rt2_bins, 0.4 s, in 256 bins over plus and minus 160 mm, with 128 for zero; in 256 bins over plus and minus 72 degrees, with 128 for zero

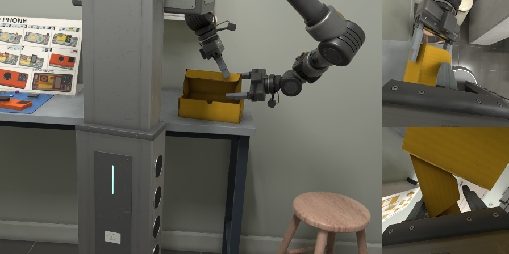R 374 -204 119, 4 98 -18, -79 -8 -60, 75. L 331 -192 170, 3 -50 -87, -100 -6 0, 0. Base. Camera -1236 -452 495, 92 22 -31, 25 -97 5

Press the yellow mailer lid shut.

0 127 102 132 128 128 128 80 128 128 128 128 128 128 255 128 128 128
